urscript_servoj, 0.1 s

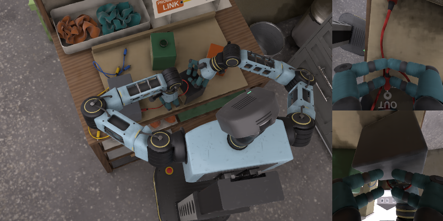R joints 58 33 -65 115 79 -68 -109, 399 52 1001, 0 64 -77, -100 -1 -1, 11, tips 19 -14 108, 19 14 108, -19 14 109, -19 -14 109. L joints 67 52 -82 129 -108 93 99, 344 155 918, -1 4 -100, 92 38 0, 0, tips 19 6 109, 19 -6 108, -19 -11 109, -19 11 109. Torso joints 729. Base. Camera -154 327 2285, 31 -11 -94, -16 -99 7
servoj([1.0050, 0.5738, -1.1275, 2.0007, 1.3859, -1.1863, -1.8966]) # right
rq_move(229) # right
set_thumb([0.019, -0.014, 0.108]) # right
set_index([0.019, 0.014, 0.108]) # right
set_middle([-0.019, 0.014, 0.109]) # right
set_ring([-0.019, -0.014, 0.109]) # right
servoj([1.1641, 0.9121, -1.4392, 2.2582, -1.8805, 1.6169, 1.7219]) # left
rq_move(255) # left
set_thumb([0.019, 0.006, 0.109]) # left
set_index([0.019, -0.006, 0.108]) # left
set_middle([-0.019, -0.011, 0.109]) # left
set_ring([-0.019, 0.011, 0.109]) # left
set_torso([0.729])
set_base([0.000, 0.000, 0.0000])

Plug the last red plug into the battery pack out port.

servoj([1.0014, 0.5747, -1.1291, 1.9985, 1.3855, -1.1835, -1.8989]) # right
set_thumb([0.019, -0.014, 0.109]) # right
set_index([0.019, 0.014, 0.109]) # right
servoj([1.1576, 0.9154, -1.4433, 2.2585, -1.8914, 1.6084, 1.7204]) # left
set_thumb([0.019, 0.004, 0.107]) # left
set_index([0.019, -0.003, 0.106]) # left
set_middle([-0.019, -0.007, 0.107]) # left
set_ring([-0.019, 0.006, 0.106]) # left
set_base([0.000, 0.000, -0.0002])
